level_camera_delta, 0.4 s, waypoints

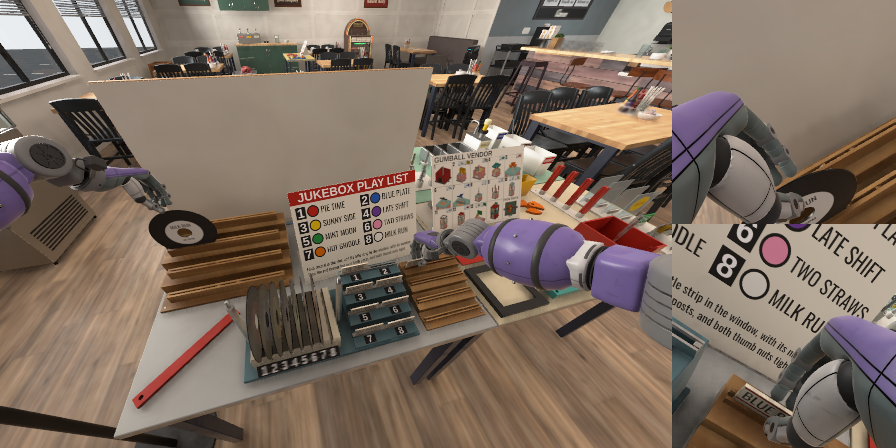R 257 552 442, 0 100 0, -25 0 97, 15, tips 15 32 124, 21 62 125, 4 62 126, -13 62 122. L -448 353 460, 28 96 5, 12 2 -99, 15, tips 15 -31 124, 21 -62 125, 4 -62 125, -13 -62 122. Base. Head 6 42. Camera 639, 0 67 74, 100 0 0

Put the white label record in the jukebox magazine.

R500500500500500500501t500500500i500501500m500500500r500500500 L468535516498485499501t501500500i500500501m500500500r500501500 E500500
